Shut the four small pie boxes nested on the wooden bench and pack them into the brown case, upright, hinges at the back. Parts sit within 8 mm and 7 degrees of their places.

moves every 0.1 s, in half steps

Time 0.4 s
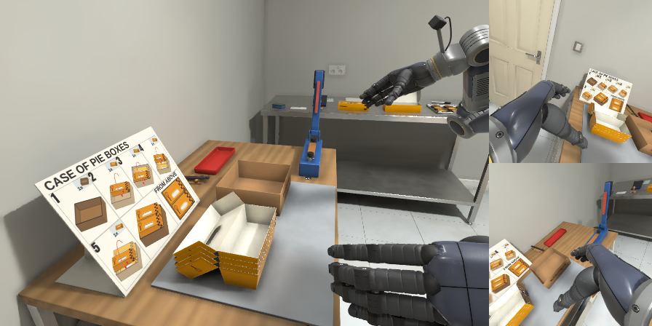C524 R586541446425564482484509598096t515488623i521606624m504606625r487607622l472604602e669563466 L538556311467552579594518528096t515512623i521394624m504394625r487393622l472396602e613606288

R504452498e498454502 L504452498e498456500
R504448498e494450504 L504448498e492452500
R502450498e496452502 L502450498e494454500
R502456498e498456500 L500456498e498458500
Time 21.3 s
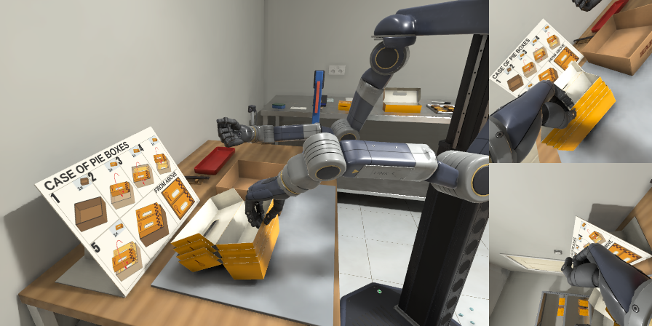C524 R480565470487450414403523501000t535565602i520542564m506540564r490537559l478537555e591588514 L509601393492599507581510442000t515457623i519444625m501449624r488453621l473449609e608568380

L498484500498500498500
L498480502
L498472502500500502500
L500470502
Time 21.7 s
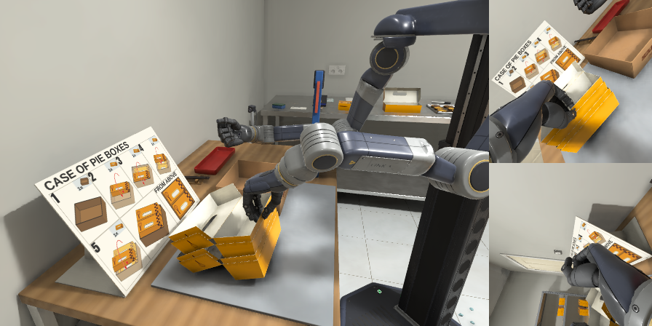C524 R480565470487450414403523501000t535565602i520542564m506540564r490537559l478537555e591588514 L508597394493600506581509442000t515457623i519444625m502449624r488452621l473449609e606566380

L500478500502500502500
hold
hold
hold
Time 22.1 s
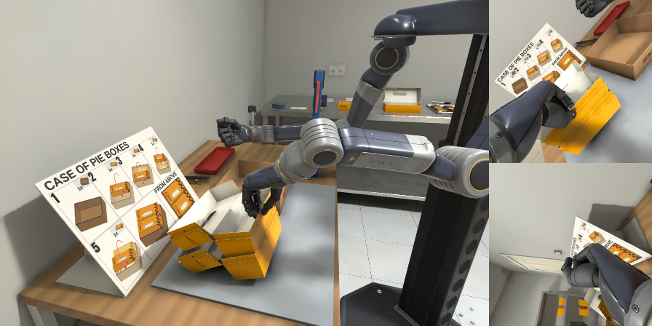C524 R480565470487450414403523501000t535565602i520542564m506540564r490537559l478537555e591588514 L508595394492599507581510442000t515457623i519444625m502449624r488452621l473449609e606565380

L506508498498500496500
L508518498496500490500
L508518498496502492500
L508514500496502496500
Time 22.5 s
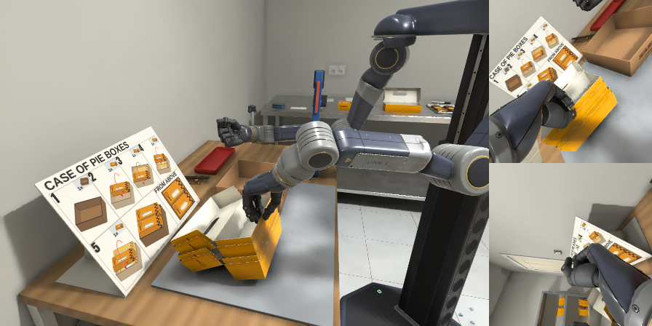C524 R480565470487450414403523501000t535565602i520542564m506540564r490537559l478537555e591588514 L509599393498600504581504441000t515457623i519444625m502449624r488452621l473449609e605564380

L508514500496502500500
L508512500496502502500
L508506498
hold
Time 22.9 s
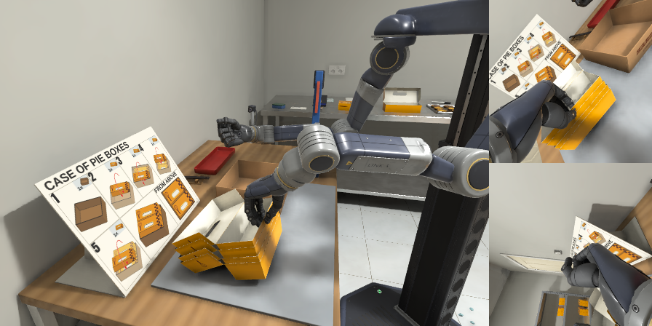C524 R481565470487450414403523501000t535565602i520542564m506540564r490537559l478537555e591588514 L510601393497600502580503440000t515457623i519444625m502449624r488453621l473449609e606565380

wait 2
Lt494473485m504513492r500502499
Lt493476487i501520491m504512493
L502496498504498498500t494482491i501516493m503510494r500501500
L500496498508496498500t495488495i502512495m503508496r500499500
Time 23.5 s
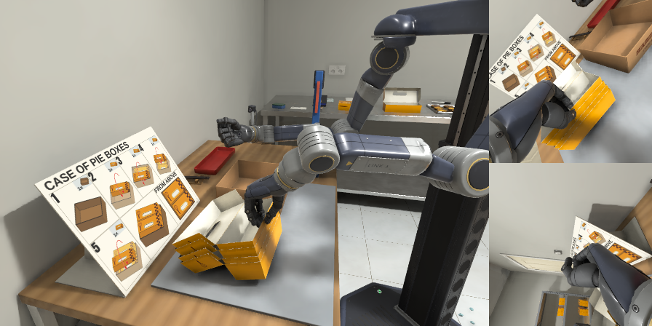C524 R480565470487450414403523501000t535565602i520542564m506540564r490537559l478537555e591588514 L510601393498600503581503441000t514457623i517444625m501449624r488452621l473449609e606565380

L500496496t496491496i503510496m503506497
Lt496493497i501507497m503504498
Lt497494498i500505499m502503499
Lt497495498i500504499m501502499r500499500
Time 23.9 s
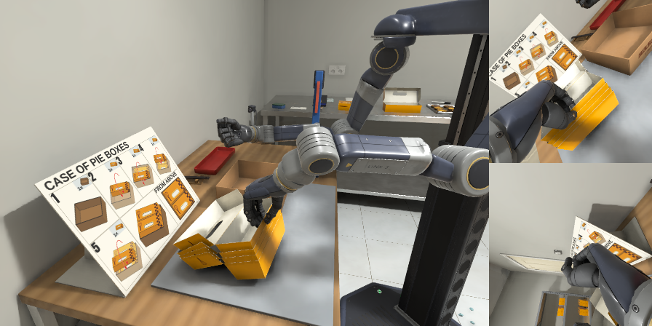C524 R480565470487450414403523501000t535565602i520542564m506540564r490537559l478537555e591588514 L510601393498600505581504442000t515459623i521444625m504448625r488451621l473449609e605565380

Li500504499m500502499
L504498500t497496499r500501500
Lr500501500
Lt498497499i500503499
Lm500502499
hold
Lt498493498i500505498
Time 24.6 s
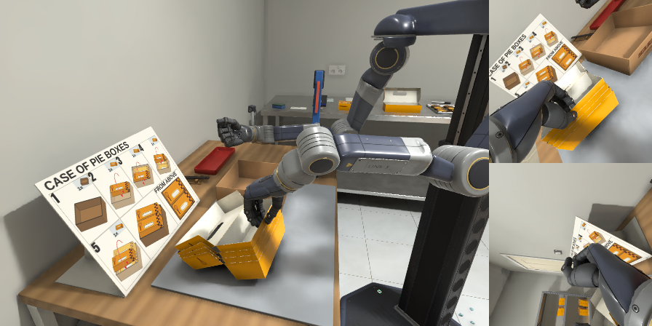C524 R480565470487450414403523501000t535565602i520542564m506540564r490537559l478537555e591588514 L510601393498600505581504442000t515459624i521444626m504448626r488451621l473449609e605565380

L502494500500502496500t500482493i499510496m500506497r500502499
L502488500498504494500t502471485i499517492m501509495r501504498
L498482500498506496500t503468482i498519491m501510494
L498478500i498520491m501511494r501504498
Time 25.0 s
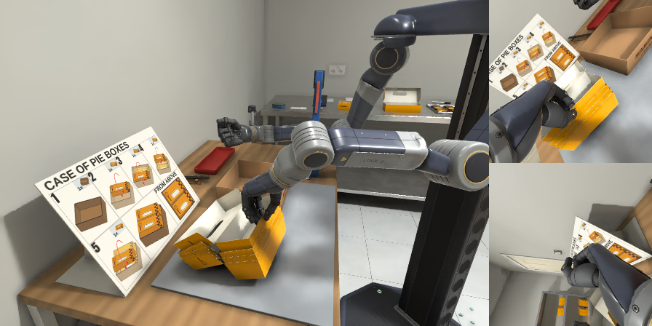C524 R480565470487450414403523501000t535565602i520542564m506540564r490537559l478537555e591588514 L509598393502600504580501439000t516456623i517444625m504448625r488452621l473449609e603561380

L494472502t502470483i499521490
L492466502502500502500t501471484i503522490m501512494
L494462502504500508500
L496462502504498516500
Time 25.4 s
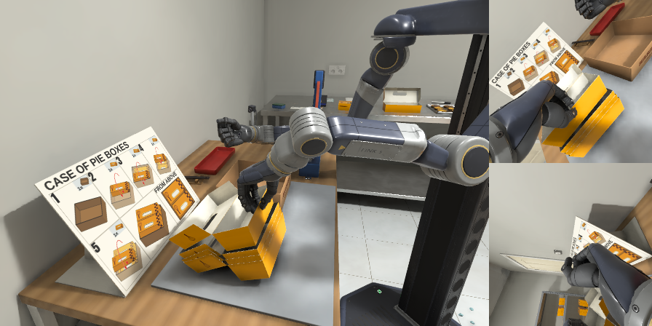C524 R480565470487450414403523501000t535565602i520542564m506540564r490537559l478537555e591588514 L507591394498600506579506440000t517455623i519443625m502450625r488453620l473449609e601559380

L500466500506498522500
L504466500508496528500
L506466500510496530500
L506466500510498528500t499472484r500501499
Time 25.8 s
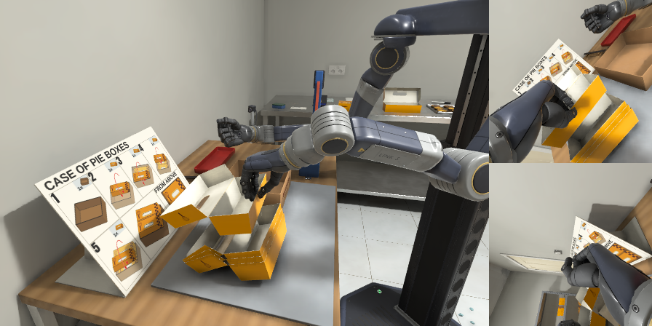C524 R481565470487450414403523501000t535565602i520542564m506540564r490537559l478537555e591588514 L506584394477597512578525443000t517455623i519443625m502450625r488453620l473449609e607566380

L504478498506498518500
hold
hold
Lt498472484m503511493r500501500
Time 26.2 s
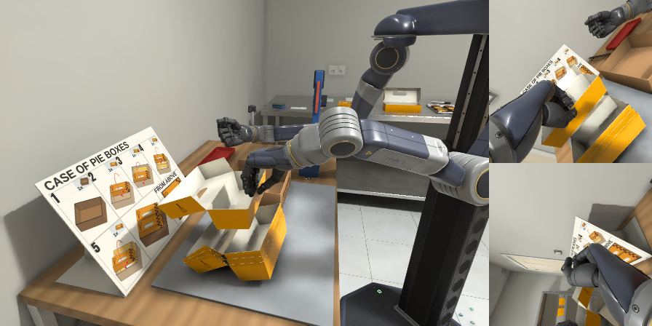C524 R480565470487450414403523501000t535565602i520542564m506540564r490537559l478537555e591588514 L506582394472595513577530444000t517455623i519443625m502450625r488453620l473449609e609569380

hold
hold
L528482532502502504500
R502498500 L552466566504504508500t497472485r501502499
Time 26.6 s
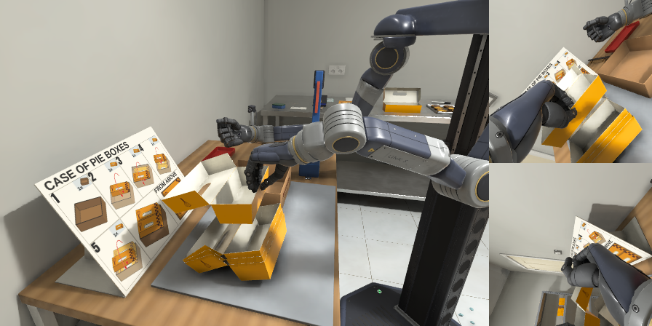C524 R480565470487450414403523501000t535565602i520542564m506540564r490537559l478537555e591588514 L509580399471595515576532443000t517455623i519443625m503449625r488453621l473449609e611571381

L562462580504504510500
L560462578504504510500
R502498498 L556466580504506510500
L550468580504506510500
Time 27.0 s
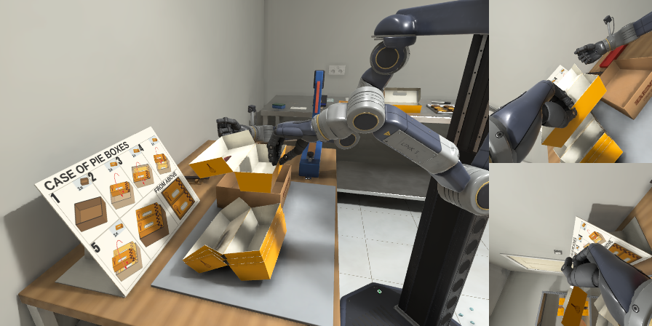C524 R480565470487450414403523501000t535565602i520542564m506540564r490537559l478537555e591588514 L521572417464592518571539442000t517456623i519443625m503449625r488453620l473449609e619579386

L544470584504504506500
L540474588502502504500t496472485i500523489r500501499
L534478594
L528480598
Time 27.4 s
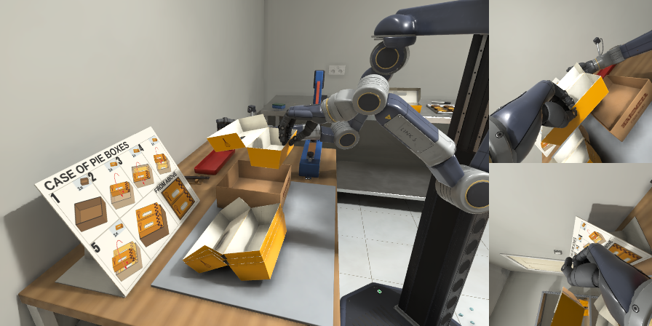C524 R480565470487450414403523501000t535565602i520542564m506540564r490537559l478537555e591588514 L529567437462590519569542441000t517456623i521444625m503449625r488452621l473449609e621582392

R502496500 L526482598t495472484i498521490
R502494500 L524484596
R502490498 L522488588
R502484498 L520498578i496518491
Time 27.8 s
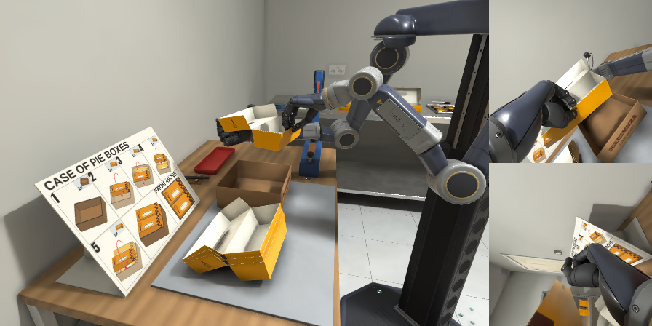C524 R480564470487450414403523501000t535565602i520542564m506540564r490537559l478537555e591588514 L533564457462590519569542441000t517457623i525445625m503449625r488450621l473449609e618580399

R500476500 L514522554
R500470500 L508544528i494516493r501505498
R504464498 L504558510t496469483i492512494r501506497
R508462498 L502564502i494514493
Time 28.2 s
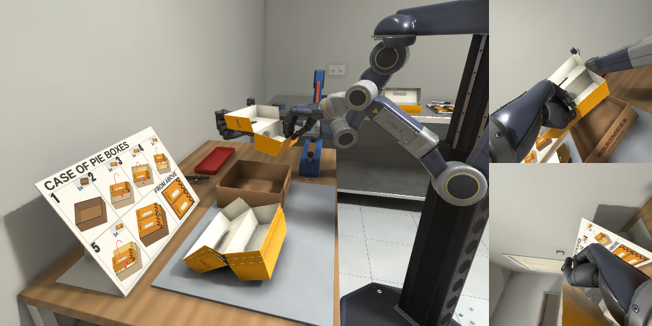C524 R480557470487450414403523501000t535565602i520542564m506540564r490537559l478537555e590587515 L534574463462590519569542441000t514458623i521445625m503449625r488451621l473449609e622583401

R512466498 L496566500t499470484i498518491m502513493
R512474498 L490560502
R496482500 L474546506i498519491m500511494r500503499
R476488506 L458534510m497508496r500502499
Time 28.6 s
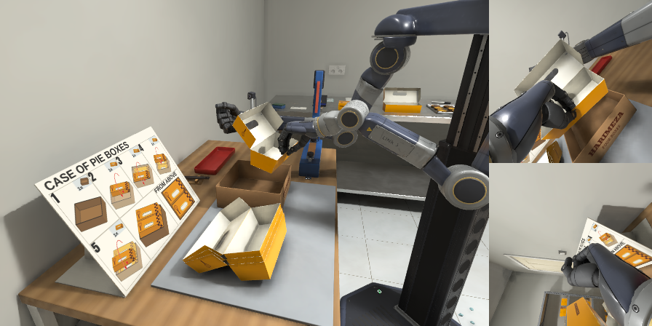C524 R479552470487450414403523501000t535565602i520542564m506540564r490537559l478537555e590587516 L530586465462590520569542441000t514458623i523446624m504448625r487451621l473449609e626585401

R460492510 L446522514m498509495
R452496512 L440514516t500469484i494513494m502512493r501506497
R452496512 L440510516t501468483i493510495
R452494514e450470510 L440510516t502467483i494512495m500511494r502508496
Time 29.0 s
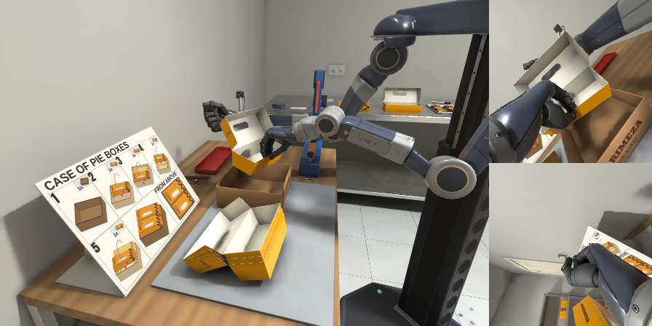C524 R468552473487450414403523501000t535565602i520542564m506540564r490537559l478537555e580582518 L516590468462591520569542441000t513459624i521447624m508448625r487450621l473449609e617580403

R452492514e448466508 L440510516i498515493m497508496
R456494512 L444510516
R474496506 L466504508t503469483i499518491m500511493r501504498
hold
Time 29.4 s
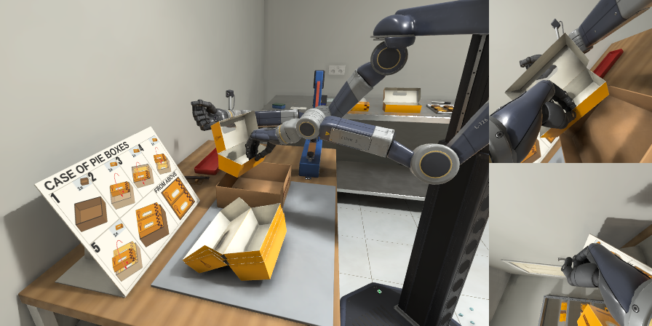C524 R460551476487450414403523501000t535565602i520542564m506540564r490537559l478537555e571576518 L506593471462591520569542441000t513458623i519446624m506448625r488451621l473449609e609573406

Lt504468483i499517492m499511494
hold
hold
Lt505468483i502518491m502512493r500503498
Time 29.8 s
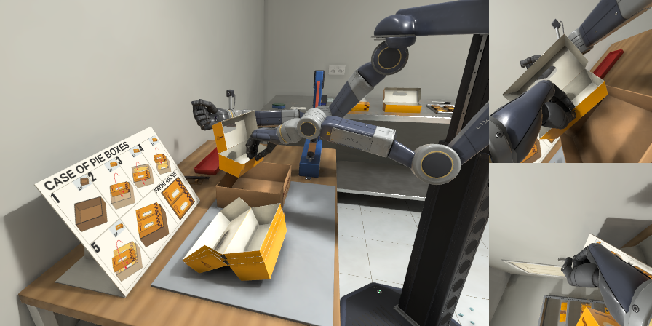C524 R460551476487450414403523501000t535565602i520542564m506540564r490537559l478537555e571576518 L506592471462590520569542441000t512458623i518446625m503449625r488451621l473449609e609573406

hold
L502498500
Lt504468483i500516493m497510495r501503499
hold
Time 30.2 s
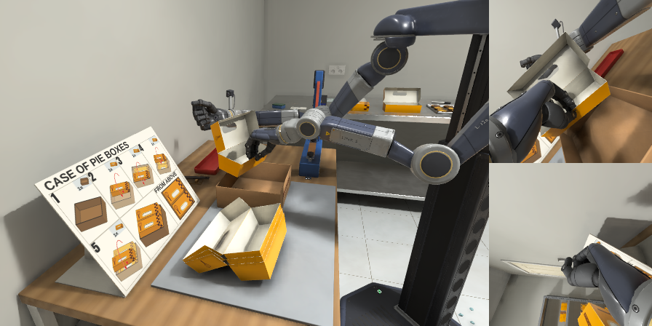C524 R460551476487450414403523501000t535565602i520542564m506540564r490537559l478537555e571576518 L506592471462590520569542441000t514459624i522446625m506448625r488450621l473449609e609573406

L504498500500498498500
R504496502 L500496508498488490500t504468483i496515493m500512494r501505498
R504496506 L498494514496478480500
R506498508 L496494518496472476500
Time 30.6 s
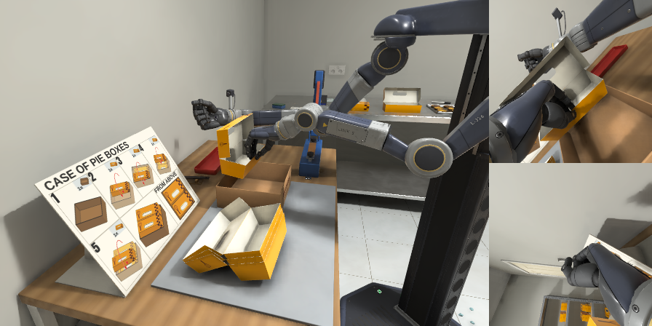C524 R460551477487450414403523502000t535565602i520542564m506540564r490537559l478537555e571576519 L506592473470594514579533449000t514458623i517445625m502450625r488452620l473449609e607570410

R506502508 L496498516496472476500t505468483i501518491m503511493
R506512504 L500508510496482484500i503520490
R504524500 L502520504498490492500t504469483i500519491m501511494r500501499
R504536496 L502532500t501468483i496516493m497509495r500502499
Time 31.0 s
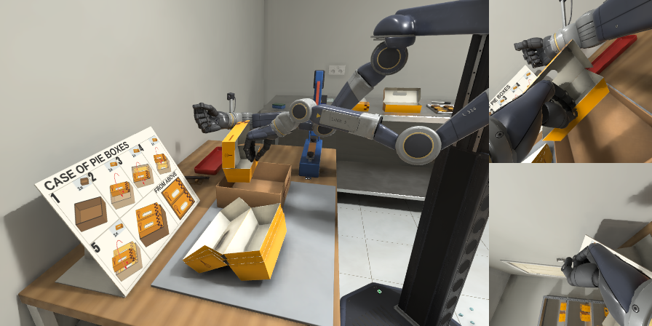C524 R461555478487450414403523501000t535565602i520542564m506540564r490537559l478537555e572576518 L505596475479597509588523459000t517458624i522446625m505449625r488452620l473449609e603565416

R504542498 L502538498i498517492m498510494
R504546500 L504544500
R504544500 L504544500
R504546498 L506544500t499469483i492515493m501510494
